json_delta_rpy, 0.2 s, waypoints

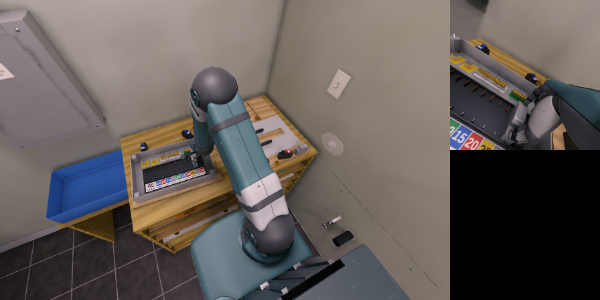R 557 73 91, 1 19 -98, 99 -15 -1, 36, tips 15 12 124, 15 83 125, 7 44 71. Base. Head -24 54. Camera 6 143 870, 54 -24 -81, -41 -91 0

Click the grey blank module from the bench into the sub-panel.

{"arm": {"position": {"x": 0.1, "y": -0.2, "z": -1.2}, "rotation": {"roll": 0.0, "pitch": 0.1, "yaw": 0.0}, "grip": 0.40, "thumb": {"thumb_x": 0.5, "thumb_y": -0.6, "thumb_z": 0.0}, "index": {"index_x": -0.9, "index_y": 1.5, "index_z": 0.0}, "middle": {"middle_x": 0.0, "middle_y": 0.0, "middle_z": 3.0}}, "base": {"forward": -0.1, "left": 0.0, "turn_left": 0.0}, "head": {"pan": 0.1, "tilt": 0.0}}
